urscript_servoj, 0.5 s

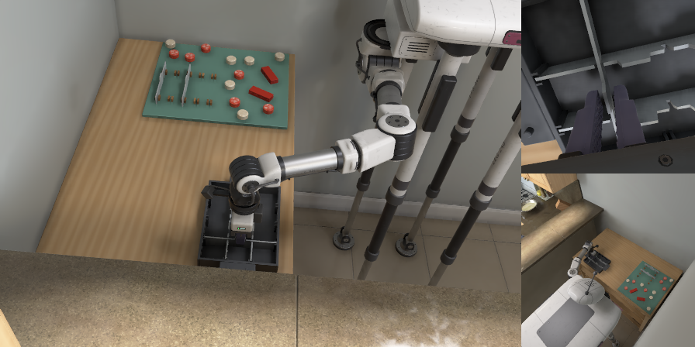R joints -93 100 95 76 79 87 18, 591 495 50, 0 -1 -100, -1 -100 1, 13. Torso joints 598. Base. Camera 602 1287 1140, -4 -68 -74, -100 -3 8
servoj([-1.6216, 1.7408, 1.6668, 1.3340, 1.3743, 1.5169, 0.3153])
rq_move(224)
set_torso([0.598])
set_base([0.000, 0.000, 0.0000])

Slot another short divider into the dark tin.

servoj([-1.6141, 1.8171, 1.6281, 1.5014, 1.3157, 1.5268, -0.0443])
rq_move(217)
